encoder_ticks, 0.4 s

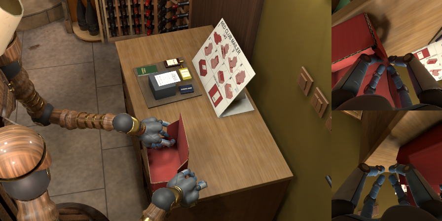R joints 94 39 -113 124 34 -56 -37, 631 -200 900, 63 38 -68, 12 82 56, 23, tips 0 -21 178, 21 0 179, 0 21 179, -21 0 179. L joints 79 18 -116 120 -12 -77 -35, 632 75 868, 70 -2 -71, -15 97 -17, 20, tips 0 18 178, 21 -1 179, 0 -21 179, -20 -5 179. Torso joints 411. Base. Camera 224 -901 2329, 24 59 -77, 93 -38 0
3122,2489,766,3455,2436,1408,1627,23,0,-21,178,21,0,179,0,21,179,-21,0,179,2950,2250,728,3414,1909,1171,1647,20,0,18,178,21,-1,179,0,-21,179,-20,-5,179,411,0,0,2048

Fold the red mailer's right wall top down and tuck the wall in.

3175,2556,703,3527,2396,1371,1875,23,0,-21,178,22,0,179,0,21,179,-21,0,179,2942,2239,744,3401,1920,1166,1632,6,0,12,175,21,4,179,0,-21,179,-10,8,175,410,0,0,2048
